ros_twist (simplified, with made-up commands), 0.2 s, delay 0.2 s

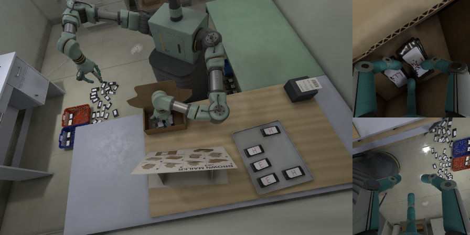R 465 -315 1059, 0 0 -100, -6 -100 0, 50, tips 0 -33 147, 28 16 147, -29 16 147. L 452 110 873, 9 -11 -99, 62 -77 14, 44, tips 0 30 133, 26 -15 132, -26 -15 132. Base. Camera 698 496 1785, -30 -32 -90, -52 84 -13

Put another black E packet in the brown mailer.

right_twist: {linear: {x: 0.000, y: 0.000, z: 0.000}, angular: {x: 0.00, y: 0.00, z: 0.00}}
right_gripper: {position: 0.050}
right_thumb: {thumb_x: 0.000, thumb_y: 0.000, thumb_z: 0.000}
right_index: {index_x: 0.000, index_y: 0.000, index_z: 0.000}
right_middle: {middle_x: 0.000, middle_y: 0.000, middle_z: 0.000}
left_twist: {linear: {x: -0.001, y: 0.027, z: 0.121}, angular: {x: 0.00, y: 0.00, z: 0.00}}
left_gripper: {position: 0.042}
left_thumb: {thumb_x: 0.000, thumb_y: 0.000, thumb_z: 0.000}
left_index: {index_x: 0.000, index_y: 0.000, index_z: 0.000}
left_middle: {middle_x: 0.000, middle_y: 0.000, middle_z: 0.000}
cmd_vel: {linear: {x: 0.000, y: 0.000}, angular: {z: 0.00}}
